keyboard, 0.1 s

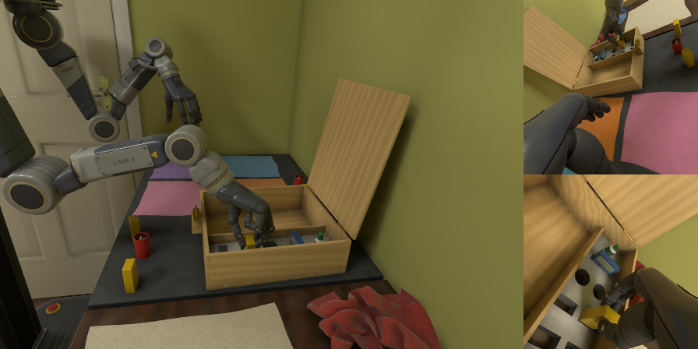R -5 380 517, 7 97 -22, 98 -3 20, 13, tips 15 32 124, 24 60 126, 7 61 125, -10 43 56, -22 42 51. L -253 246 938, 0 100 0, -72 0 70, 96, tips 15 12 123, 21 -106 124, 4 -106 125, -13 -107 122, -28 -104 102. Base. Camera 469, 2 40 92, 100 -5 0

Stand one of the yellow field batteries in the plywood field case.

R> f2 x13
